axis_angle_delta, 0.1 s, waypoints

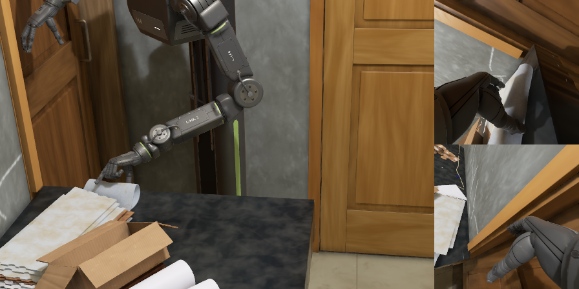R 471 4 1200, 0 0 -100, 100 0 0, 81, tips 13 -10 103, 18 89 104, 3 90 105, -11 90 102, -24 88 86. L 399 191 794, 52 19 -83, -81 40 -42, 56, tips 14 6 104, 13 -88 104, 5 -36 63, -8 -33 55, -18 -33 50. Camera 1120 1870 1791, -49 -75 -44, -82 57 -5

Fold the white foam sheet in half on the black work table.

right position: 0.0 0.0 0.0; rotation: 0.30 -0.82 0.49 0.1
left position: -0.4 -0.2 0.0; gripper: 5.6; thumb: 0.0 0.0 0.0; index: 0.0 -0.1 0.0; middle: 0.0 0.0 0.0; ring: 0.0 0.0 0.0; little: 0.0 0.0 0.0
